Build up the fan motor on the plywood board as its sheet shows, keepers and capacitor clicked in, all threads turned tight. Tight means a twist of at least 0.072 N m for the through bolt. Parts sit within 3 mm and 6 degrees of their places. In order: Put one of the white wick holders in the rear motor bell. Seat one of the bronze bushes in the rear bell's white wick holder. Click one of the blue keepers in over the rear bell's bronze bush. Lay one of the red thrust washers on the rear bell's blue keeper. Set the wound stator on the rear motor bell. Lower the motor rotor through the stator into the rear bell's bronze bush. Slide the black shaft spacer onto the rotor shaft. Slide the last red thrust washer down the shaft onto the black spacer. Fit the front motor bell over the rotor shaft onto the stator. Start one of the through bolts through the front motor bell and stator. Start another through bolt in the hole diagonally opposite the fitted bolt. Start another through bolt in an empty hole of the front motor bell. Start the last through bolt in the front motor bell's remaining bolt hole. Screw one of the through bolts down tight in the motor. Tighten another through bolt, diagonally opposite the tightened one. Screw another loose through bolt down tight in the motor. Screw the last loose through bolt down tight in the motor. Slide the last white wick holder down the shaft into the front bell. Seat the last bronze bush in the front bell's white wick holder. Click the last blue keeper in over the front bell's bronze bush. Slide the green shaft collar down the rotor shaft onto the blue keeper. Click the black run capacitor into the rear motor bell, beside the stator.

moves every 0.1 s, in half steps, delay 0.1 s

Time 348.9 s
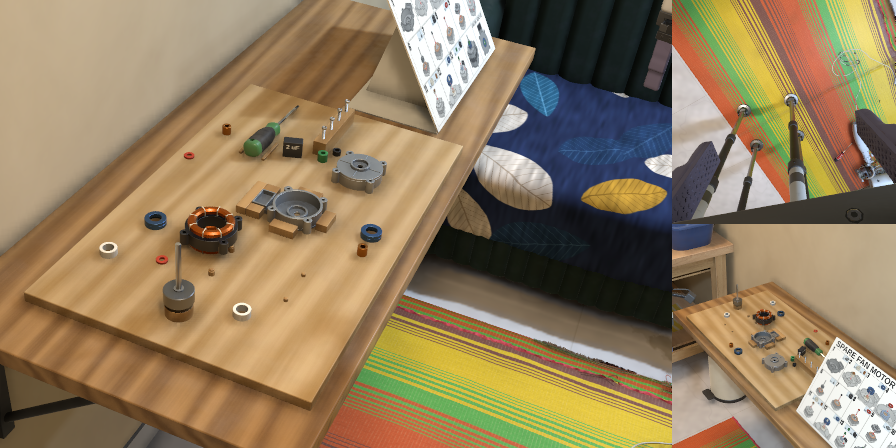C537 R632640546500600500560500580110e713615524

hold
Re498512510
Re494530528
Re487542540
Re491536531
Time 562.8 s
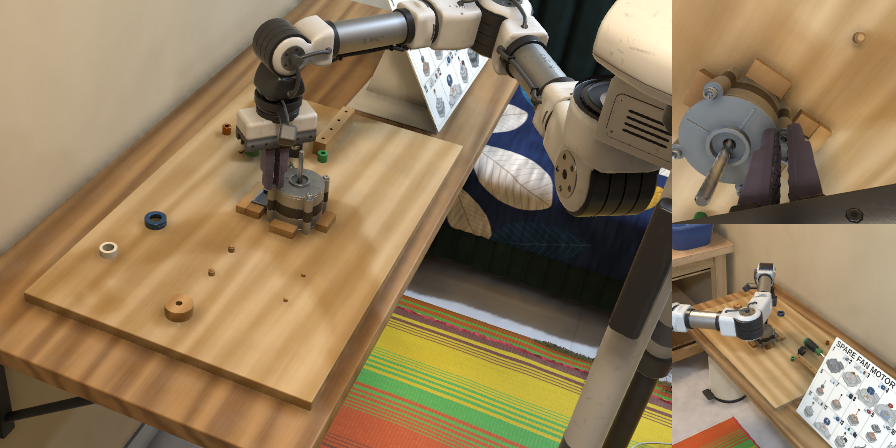C537 R494700541500600499410500456014e576642581

hold
hold
R500500500500494500500
R500494500500458500500
R500488500500418500500
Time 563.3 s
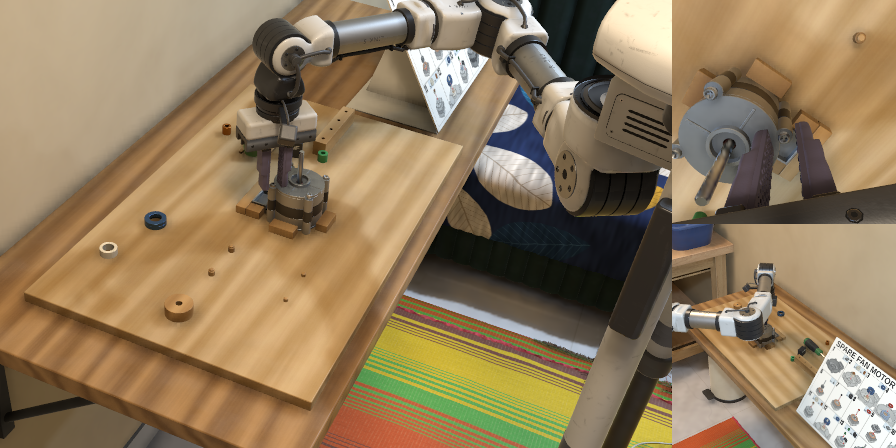C537 R494700541500600499411500454020e576642581

R499482498500398500500
R500480496500394500500
R502484492500392500500
R503492489500392500500e498512501
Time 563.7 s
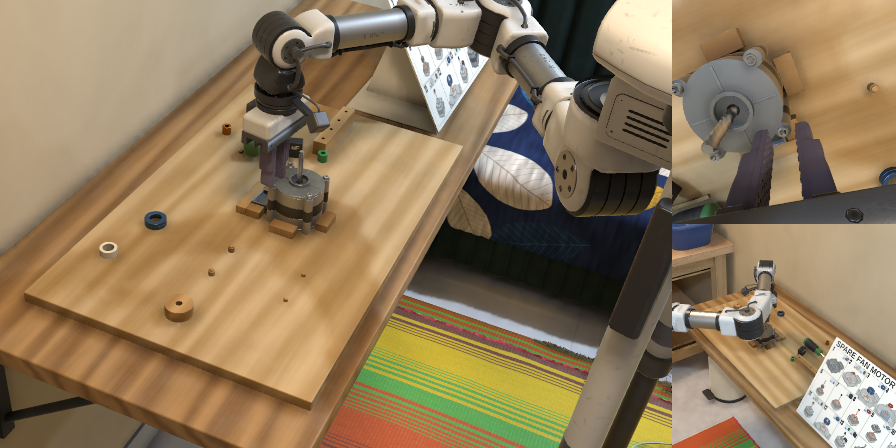C537 R494697541500600500459500409020e576642581

R504498484500394500500e496516500
R509500479500394500500
R514498476500394500500
R519498477500394500500
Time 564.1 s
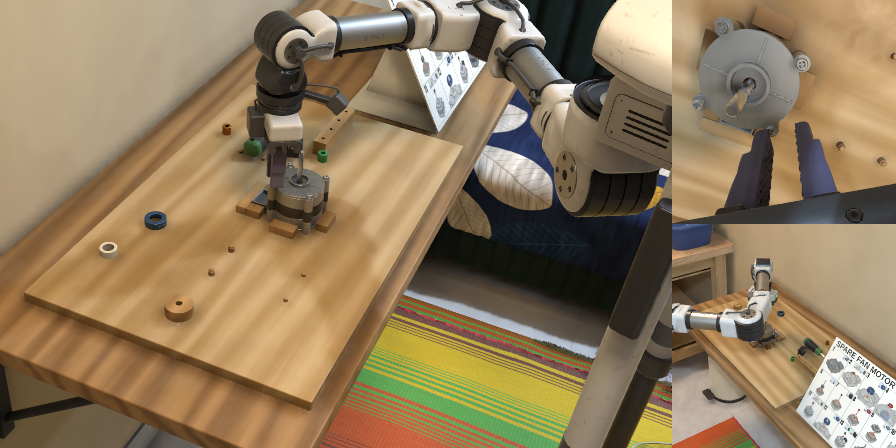C537 R495696538500600500535500406020e575644581

R526500481500394500500
R530500485500394500500
R533500493500394500500
R531500498499394498500e523520508
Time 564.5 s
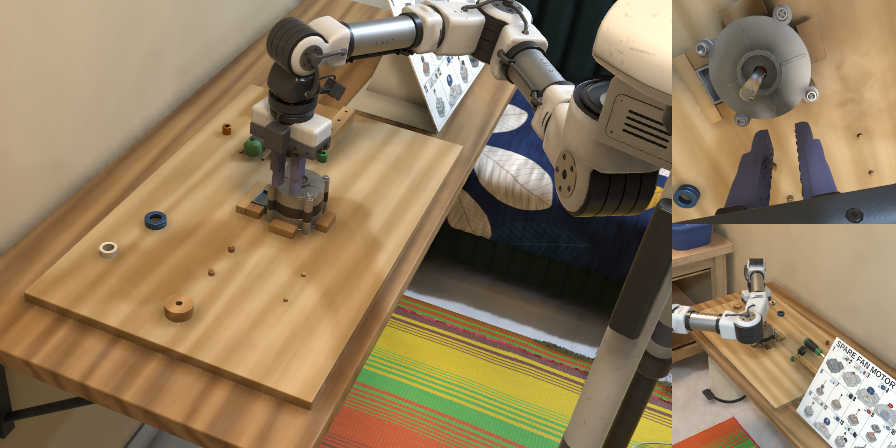C537 R500696533500600500591500458020e577646582

R528500505499394498500
R523500508500394500500
R518500508500394500500
R514502508500394500500
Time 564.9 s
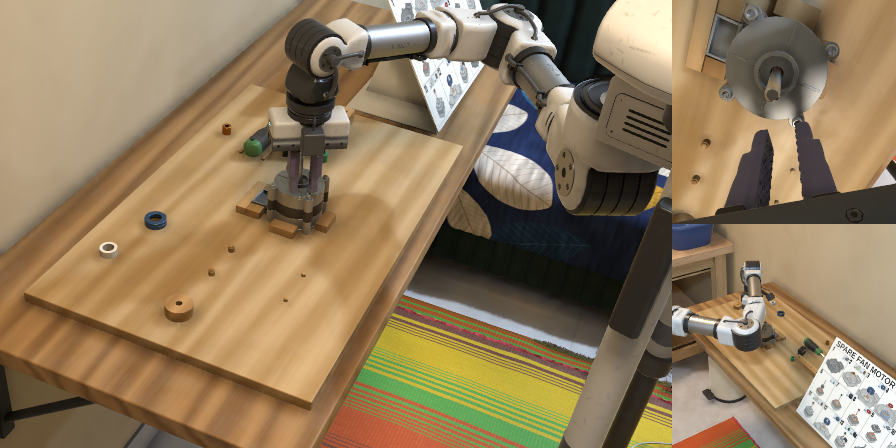C537 R506695534499600500594501533020e582649583

R507506505500394500500
R504510502500394500500
R501516502502394499500e505486501
R501518502502394499500e505484501
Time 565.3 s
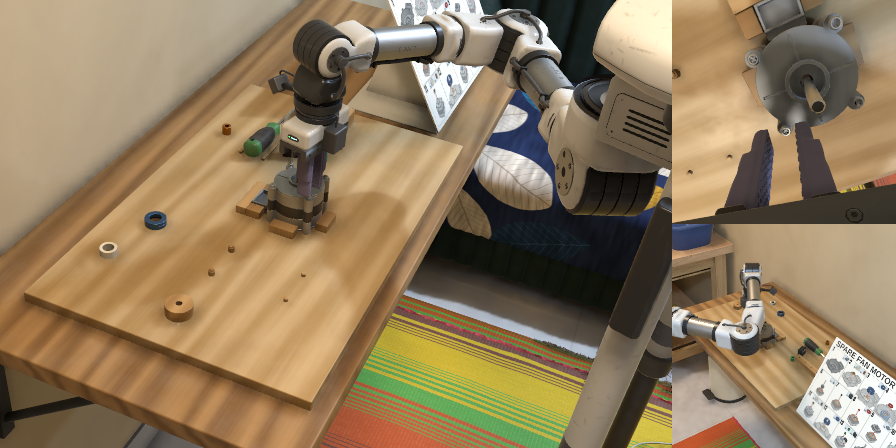C537 R508697535499600499544501590020e584651584

R500514500500394500500
R500510500500400500480
R500506500500436500500
hold
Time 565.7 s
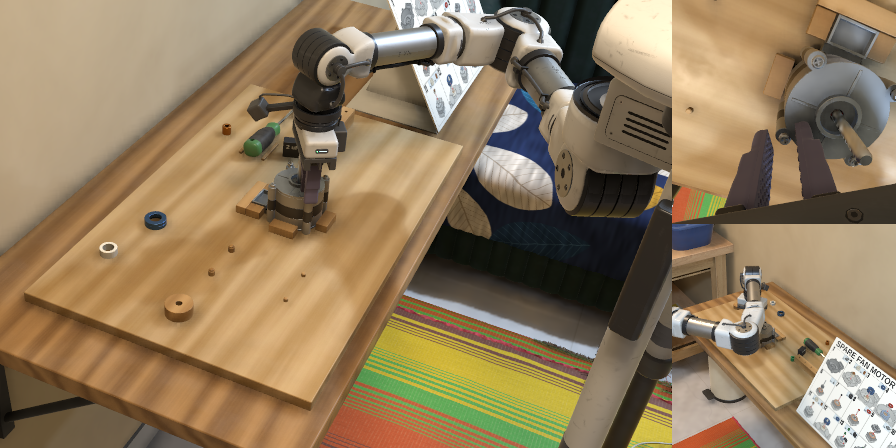C537 R508700535499600500471500596020e585650584

hold
hold
hold
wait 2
R500500500500548500500
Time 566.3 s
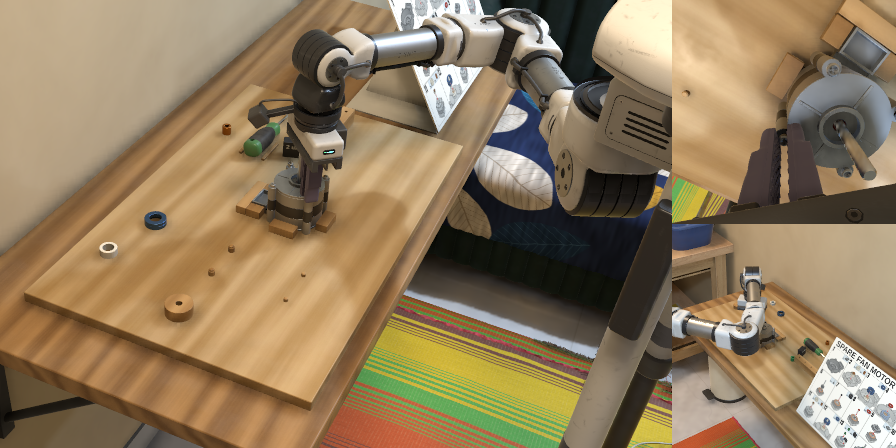C537 R508700535499600500461500592008e585651584

R500500500500598500500
R500500500500620500500
R500500500500622500500
R500500500500622500500e500496500
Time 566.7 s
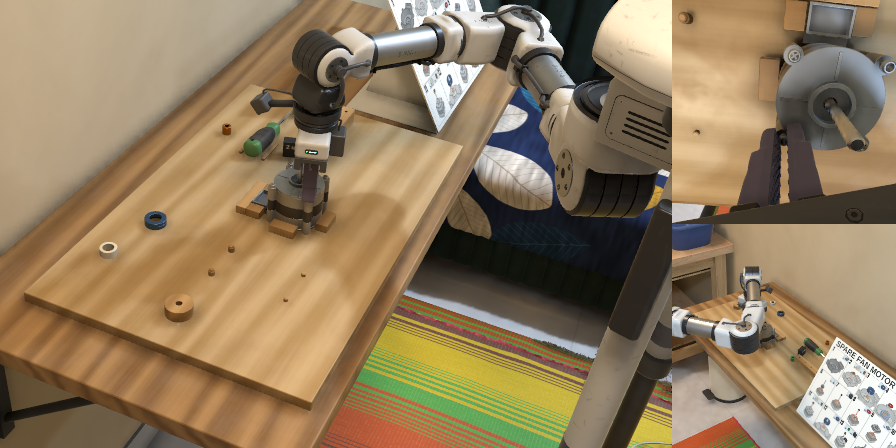C537 R508700535499600500516500599008e585649584

R500500500500622500500
R499500498500622500500
R499500498500622500500
R499500498500622500500
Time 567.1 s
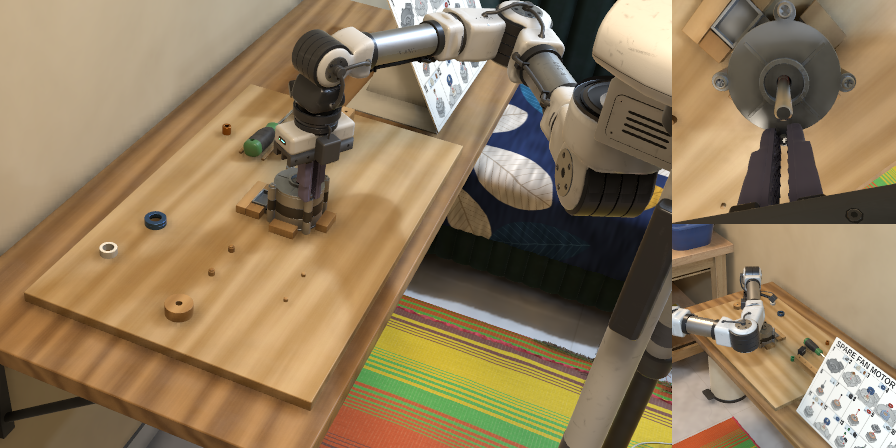C537 R508700535500600500587500550008e585647584

R499500498500624500500
R499500498498624501500e499492498
R499500498498622501500
R499500498500622500500
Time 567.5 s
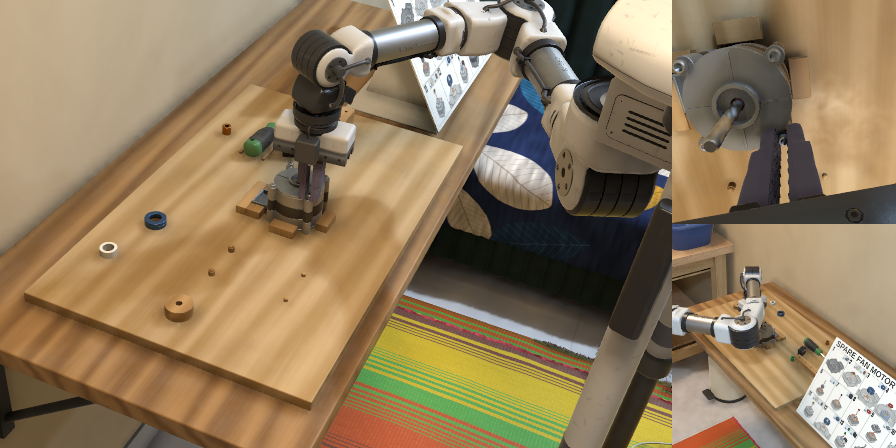C537 R509700535500600500593500463008e585644584

R499500498500622500500
R499500498501622502500
R497500499501622502500e502488499
R497500499500622500500
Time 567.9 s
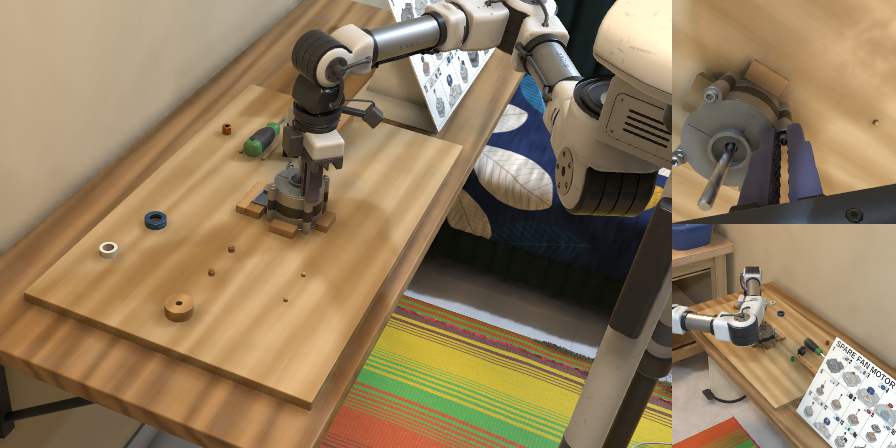C537 R509700535500600500530500405008e586641583

R497500499500622500500
R497500499501622502500
R497500499501622502500
R498500501500622500500e501484497
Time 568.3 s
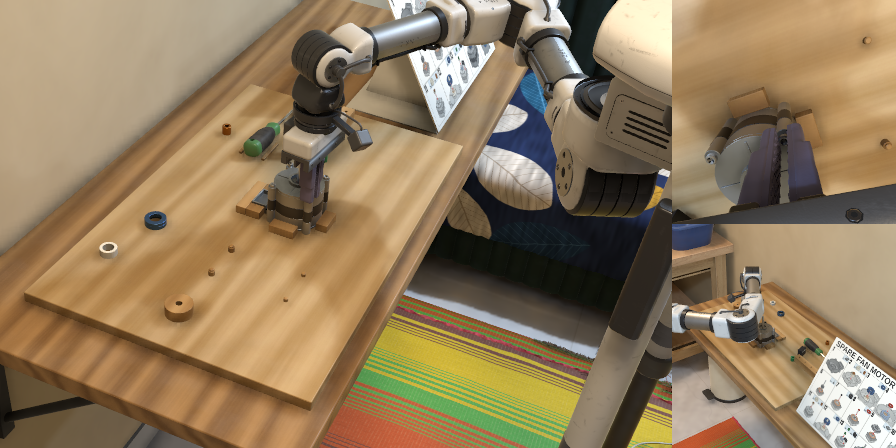C537 R509700535500600500445500417008e586637583

R498500501500622500500
R498500501500622500500
R498500501500622500500
R498498501500624500500e500478496
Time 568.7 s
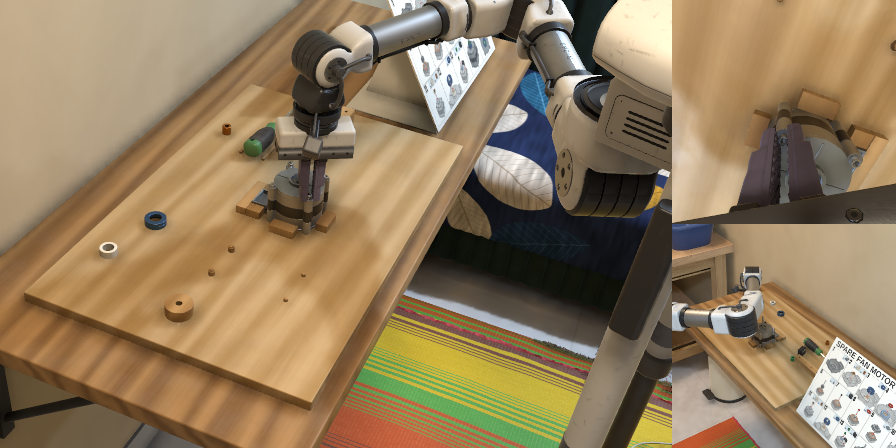C537 R509700535500600499400500490008e586633582

R498498501500616500500
R500498500500572500500
R500498500500528500500
hold
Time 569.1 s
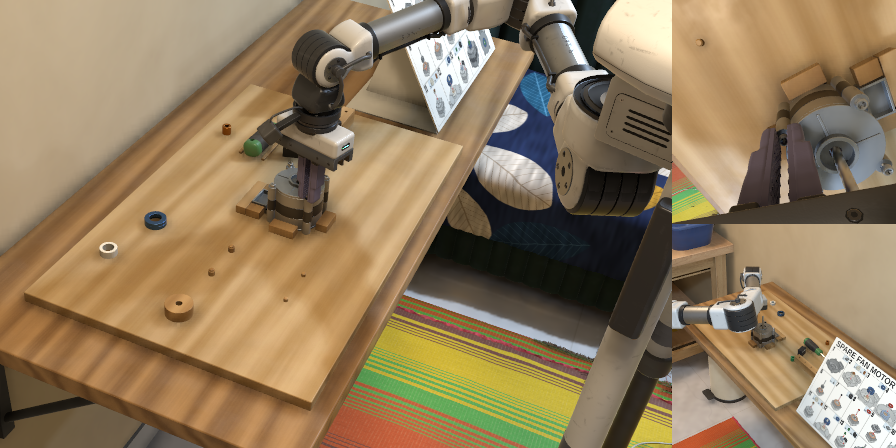C537 R508700535500600499421500561008e586629581

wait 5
R500496500
hold
hold
R500496500500500500510
R500496500500500500506
hold
hold
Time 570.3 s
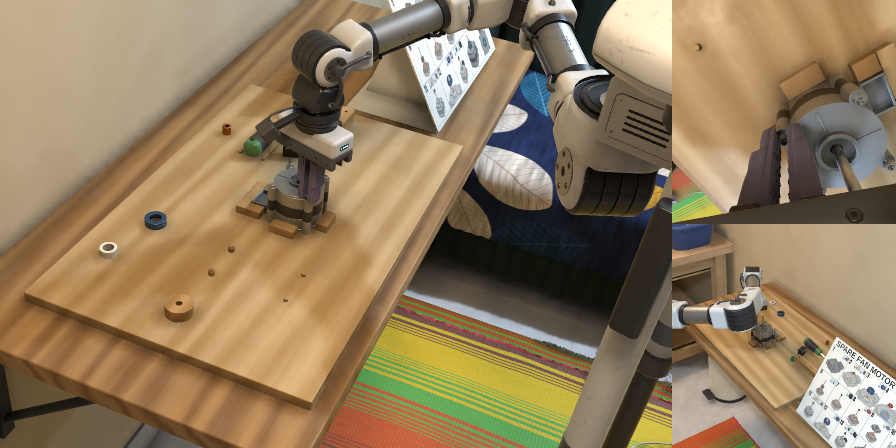C537 R508700535500600499422500563008e586629581

hold
hold
R500502500500472500500
R500502500500426500500
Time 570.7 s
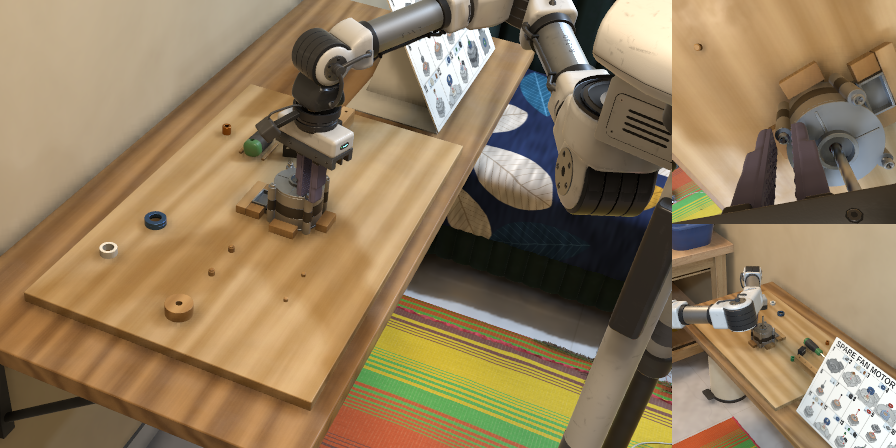C537 R508700535500600499421500562014e586629581

R500500500500392500500
R500500500500380500500e499528505
R500500500500378500500
R500500500500378500500
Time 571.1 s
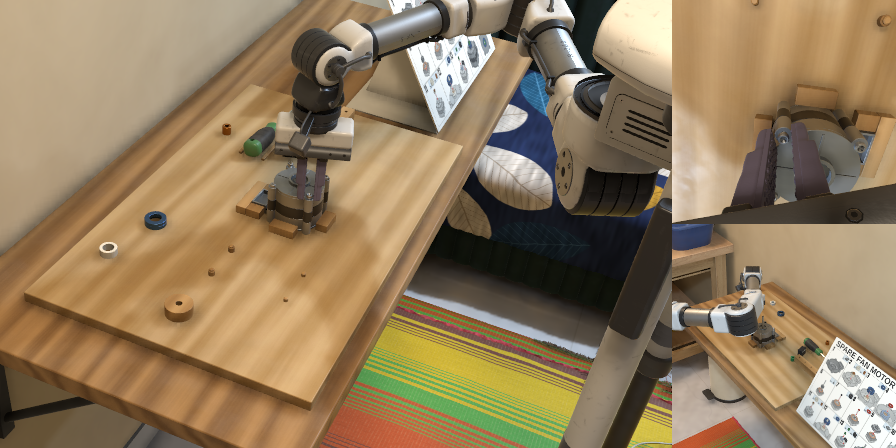C537 R508700535500600499401500489014e586633582

R500500500501378502500
R500502500501378502500
R500500500500378500500
R500500500500378500500e497524502
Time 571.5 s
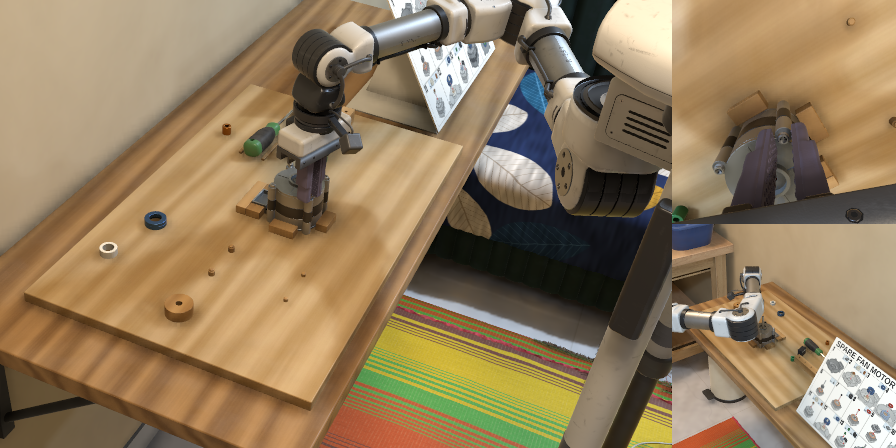C537 R508700535500600500446500416014e586637583

R500500500500378500500
R500500500500378500500
R500500500500378500500
R500500500500378500500
